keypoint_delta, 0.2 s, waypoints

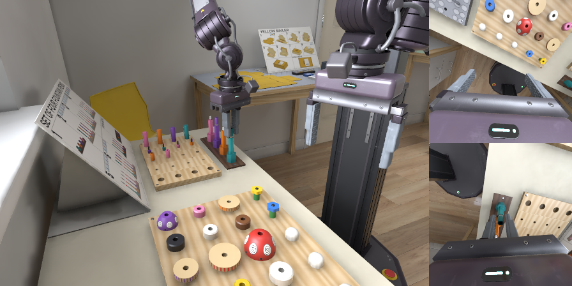R 38 310 758, 1 100 0, -76 0 -65, 19. L 207 206 417, 0 100 0, -69 0 73, 110. Camera 1133, -1 42 91, 100 3 0

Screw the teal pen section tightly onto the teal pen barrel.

R499500500487500511516500490 L500500500500500500500500500
